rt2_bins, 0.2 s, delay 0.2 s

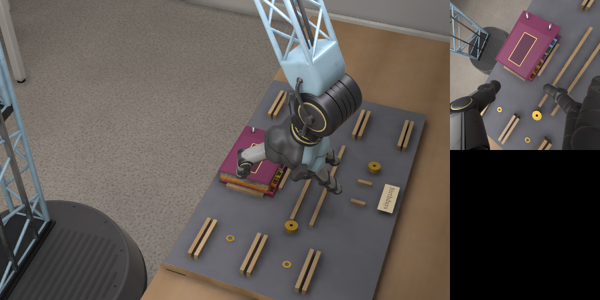R 692 -67 104, -34 27 -90, 89 39 -22, 86, tips 0 -62 176, 30 125 157, 0 48 177, -30 124 158. Camera 867 -978 1002, -21 71 -67, 96 28 -1

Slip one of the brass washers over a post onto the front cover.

0 132 118 126 119 127 100 162 128 132 127 128 128 128 128 122 126 128 128 128
